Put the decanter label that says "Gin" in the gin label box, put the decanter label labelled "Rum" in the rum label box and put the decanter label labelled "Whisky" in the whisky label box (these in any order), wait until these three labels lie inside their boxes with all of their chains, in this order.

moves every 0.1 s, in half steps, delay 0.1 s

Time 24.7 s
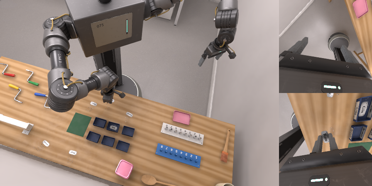C563 R470751365501600500484500401022e434651326 L611704409500600500409500458110e606611467

R489390474502504504500e451396514
R497392476502504506500e457404520
R507398468502506504500e463418525
R524422445502506504500e473442519
R539450419502506504500
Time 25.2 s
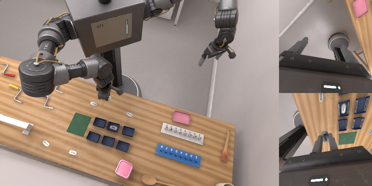C563 R470725356498600501480501402022e423628331 L611704409500600500409500458110e606612467

R546478402500506504500
R550492396500506504500
R552500396
R550502398498504502500
R548504398498506504500
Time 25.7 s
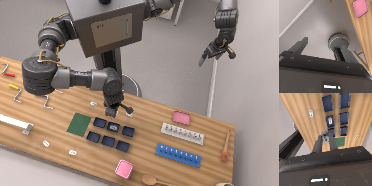C563 R483722330495600503475502403022e429629331 L611704409500600500409500458110e606612467

R546504400498506504500e569512515
R546504404498506504500
R543504412498504502500
R535504425500504504500
R526504443
